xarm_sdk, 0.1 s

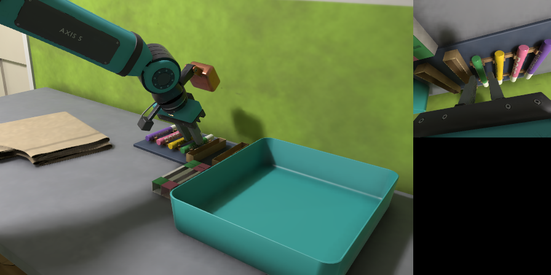R 727 -192 826, 53 -1 -85, 2 100 0, 25. Camera 3 -763 1197, 75 55 -37, 60 -80 2
arm.set_servo_cartesian([727.0, -192.3, 825.8, -179.8, 32.3, 178.8])
arm.set_gripper_position(194)

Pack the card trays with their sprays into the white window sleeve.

arm.set_servo_cartesian([726.9, -192.0, 811.0, -179.8, 32.2, 178.8])
